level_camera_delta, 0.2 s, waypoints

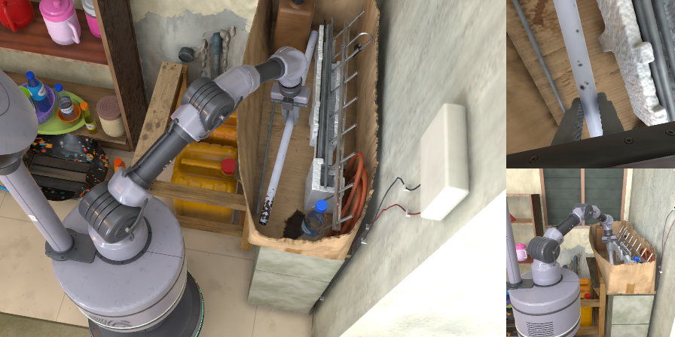R 223 1405 934, 15 99 -3, 96 -16 -25, 23. Camera 1765, 6 88 47, 100 -7 0

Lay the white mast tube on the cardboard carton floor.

R500540499500500500477
